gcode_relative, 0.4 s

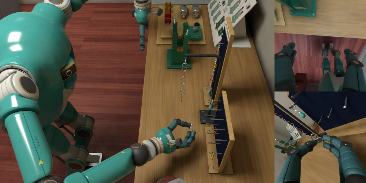R 618 -194 96, 75 61 -26, 33 -69 -65, 14, tips 0 -16 145, 12 15 147, -12 15 147. L 434 200 229, 0 0 -100, 0 -100 0, 126, tips 0 75 145, 12 -74 147, -12 -74 147. Base. Camera 514 -759 940, -9 66 -74, 100 7 -6

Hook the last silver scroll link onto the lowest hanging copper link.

T1 G91 G1 X-5.6 Y24.8 Z-3.0 A-0.3 B0.3 C16.0 S11.5
